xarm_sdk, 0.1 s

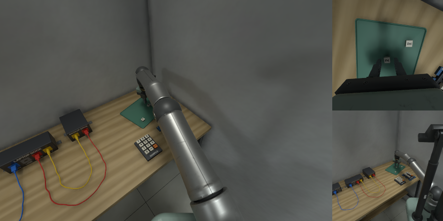R 736 267 35, 10 -5 -99, -40 -92 0, 36. Base. Head 0 45. Camera 14 151 683, 71 0 -71, 1 -100 0
arm.set_servo_cartesian([735.5, 267.0, 35.4, 179.7, -6.1, -23.8])
arm.set_gripper_position(279)
base.move(0.0, 0.0, 0.0)
head.move(0.4, 44.9)

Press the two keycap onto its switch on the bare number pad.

arm.set_servo_cartesian([736.0, 267.2, 35.2, 179.8, -6.2, -23.8])
base.move(-0.1, 0.1, 0.0)
head.move(0.5, 44.7)
